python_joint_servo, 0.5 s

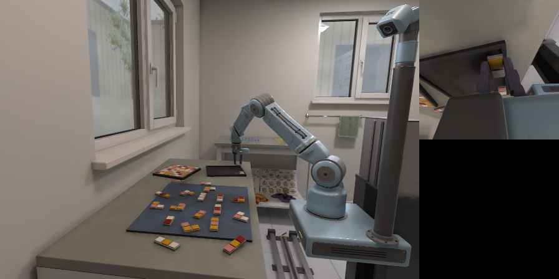R joints 28 45 -32 87 9 65 -6, 447 -426 40, -1 0 -100, -98 -18 1, 24. Torso joints 464. Base. Camera 413 978 386, 14 -98 -15, -99 -14 1
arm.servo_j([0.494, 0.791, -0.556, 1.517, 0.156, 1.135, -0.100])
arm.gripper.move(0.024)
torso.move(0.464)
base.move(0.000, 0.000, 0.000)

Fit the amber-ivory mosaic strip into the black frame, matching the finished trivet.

arm.servo_j([0.481, 0.816, -0.565, 1.519, 0.161, 1.108, -0.073])
arm.gripper.move(0.018)
